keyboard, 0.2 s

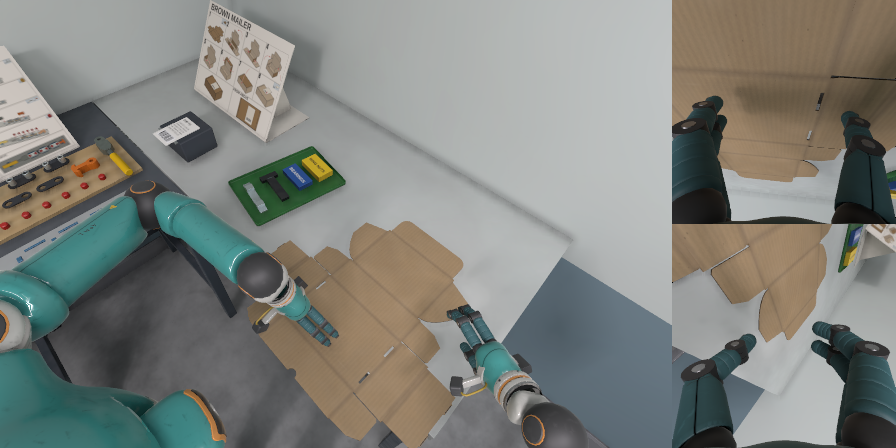R 251 652 243, -14 60 78, -31 -78 54, 62, tips 0 -40 146, 12 39 147, -12 39 146. L -48 721 308, 27 95 14, -66 7 74, 126, tips 0 75 146, 12 -74 147, -12 -74 147. Base. Camera 759, 2 80 61, 100 -2 0

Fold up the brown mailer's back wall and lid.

R> d22 r13 w11 i12 e6 j8 thumb 0 1 0 L> a17 f4 s36 i2 q1 j1
